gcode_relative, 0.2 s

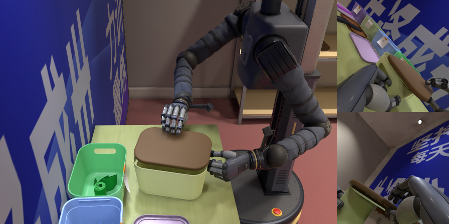R 404 389 141, 20 89 -40, 8 39 92, 16, tips 15 30 124, 21 62 125, 5 61 124, -13 62 122, -28 61 110. L 318 441 85, 87 -49 -11, -49 -87 0, 3, tips 15 -32 124, 16 -57 126, 6 -43 71, -10 -40 63, -21 -39 57. Camera 453 1259 814, -2 -83 -56, -100 2 1

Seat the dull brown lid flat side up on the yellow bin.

T1 G91 G1 X-0.1 Y-2.8 Z-14.1 A-3.4 B0.9 C0.1 S26.3
T1 M100 (thumb) 0.3 -3.9 0.1
T1 M100 (index) 0.0 4.1 0.2
T1 M100 (middle) 0.0 3.9 0.8
T1 M100 (ring) -0.1 4.1 0.4
T1 M100 (little) 0.4 5.3 0.1
T2 G91 G1 X0.0 Y0.0 Z0.0 A0.0 B0.0 C0.0 S0.0
